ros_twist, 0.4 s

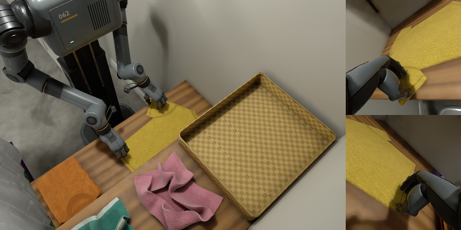R 360 -112 822, 0 0 -100, 100 8 0, 38, tips 17 20 123, 26 74 124, 6 74 125, -15 74 121. L 267 158 817, -1 0 -100, -91 -42 1, 38, tips 17 -20 124, 26 -74 125, 6 -74 124, -15 -74 121. Base. Camera 875 -259 2010, -37 33 -87, 64 77 2

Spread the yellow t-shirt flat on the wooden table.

right_twist: {linear: {x: 0.000, y: 0.000, z: -0.026}, angular: {x: 0.00, y: 0.00, z: 0.00}}
right_gripper: {position: 0.038}
right_thumb: {thumb_x: 0.000, thumb_y: 0.000, thumb_z: 0.000}
right_index: {index_x: 0.000, index_y: 0.000, index_z: 0.000}
right_middle: {middle_x: 0.000, middle_y: 0.000, middle_z: 0.000}
right_ring: {ring_x: 0.000, ring_y: 0.000, ring_z: 0.000}
left_twist: {linear: {x: -0.001, y: 0.002, z: -0.026}, angular: {x: 0.00, y: 0.00, z: 0.02}}
left_gripper: {position: 0.038}
left_thumb: {thumb_x: 0.000, thumb_y: 0.000, thumb_z: 0.000}
left_index: {index_x: 0.000, index_y: 0.000, index_z: 0.000}
left_middle: {middle_x: 0.000, middle_y: 0.000, middle_z: 0.000}
left_ring: {ring_x: 0.000, ring_y: 0.000, ring_z: 0.000}
cmd_vel: {linear: {x: 0.000, y: 0.000}, angular: {z: 0.000}}
